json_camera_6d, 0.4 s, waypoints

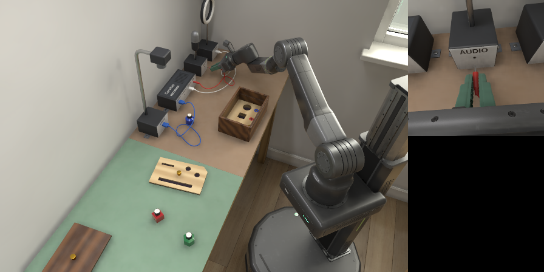R 48 -348 1792, -72 19 67, 40 -67 62, 8. Base. Camera 1133, 0 -68 -74
{"arm": {"position": [0.048, -0.348, 1.792], "rotation": [-0.571, -0.712, -0.409, 0.396, -0.675, 0.623], "gripper": 0.008}, "base": [0.000, 0.000, 0.000]}

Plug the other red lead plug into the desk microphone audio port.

{"arm": {"position": [0.035, -0.353, 1.796], "rotation": [-0.569, -0.715, -0.406, 0.398, -0.671, 0.625], "gripper": 0.006}, "base": [0.000, 0.000, 0.000]}
